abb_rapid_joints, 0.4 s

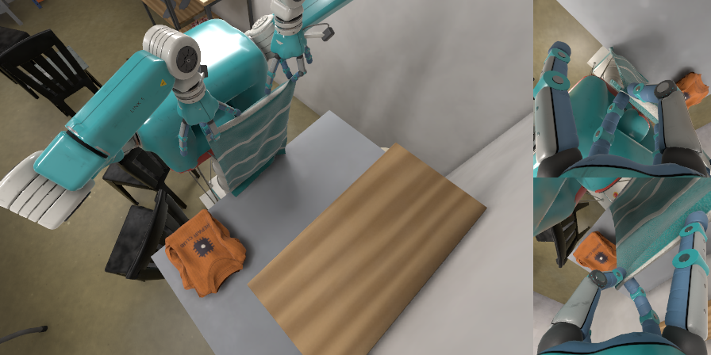R joints 122 47 -59 115 132 -99 101, 242 -76 456, 6 -1 -100, 100 4 6, 0, tips 0 -2 123, 85 0 118, 0 11 121, -75 0 122. L joints 120 71 -58 127 -41 100 94, 232 185 456, 5 -1 -100, 100 4 5, 1, tips 0 17 121, 76 0 122, 0 3 122, -76 0 122. Torso joints 472. Base. Camera 619 -172 949, -36 22 -90, 64 77 -7
T_ROB_R: MoveAbsJ [122.2,47.0,-58.7,115.2,131.7,-99.0,101.2], vmax, fine, tool0;
T_ROB_R: g_MoveTo 0.3;
T_ROB_R: Set_thumb [0.0,-2.4,122.9];
T_ROB_R: Set_index [85.1,0.0,117.5];
T_ROB_R: Set_middle [0.0,11.3,121.4];
T_ROB_R: Set_ring [-75.3,0.0,122.1];
T_ROB_L: MoveAbsJ [119.8,71.1,-58.0,127.2,-41.1,99.9,94.3], vmax, fine, tool0;
T_ROB_L: g_MoveTo 1.2;
T_ROB_L: Set_thumb [0.0,17.4,120.9];
T_ROB_L: Set_index [75.7,0.0,122.0];
T_ROB_L: Set_middle [0.0,2.8,122.1];
T_ROB_L: Set_ring [-75.7,0.0,122.1];
Set_torso [472.4];
Set_base [0.0,0.0,0.0];

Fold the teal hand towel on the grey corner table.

T_ROB_R: MoveAbsJ [118.2,46.4,-61.5,116.9,125.6,-96.7,99.6], vmax, fine, tool0;
T_ROB_R: g_MoveTo 0.5;
T_ROB_R: Set_thumb [0.0,25.9,97.5];
T_ROB_R: Set_index [85.6,0.0,117.2];
T_ROB_R: Set_middle [0.0,-25.3,89.0];
T_ROB_L: MoveAbsJ [114.7,71.0,-60.1,129.5,-47.9,96.9,92.5], vmax, fine, tool0;
T_ROB_L: g_MoveTo 0.0;
T_ROB_L: Set_thumb [0.0,-8.4,103.5];
T_ROB_L: Set_index [75.3,0.0,122.1];
T_ROB_L: Set_middle [0.0,37.5,83.5];
T_ROB_L: Set_ring [-75.0,0.0,121.8];
